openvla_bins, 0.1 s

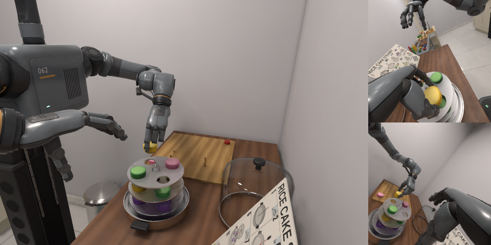R -186 59 439, 34 68 65, 61 -68 41, 96, tips 17 -13 122, 29 106 123, 6 107 125, -18 107 121. L -113 75 748, -17 92 35, -5 -36 93, 28, tips 16 -15 123, 26 -73 125, 6 -45 63, -13 -42 57. Base. Camera 544, 1 -94 -35

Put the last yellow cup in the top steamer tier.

128 128 128 128 128 128 255 128 128 128 128 128 128 128 128 128 128 128 128 127 134 129 129 129 128 33 128 128 128 128 128 128 128 128 128 128 128 128 128 128 128
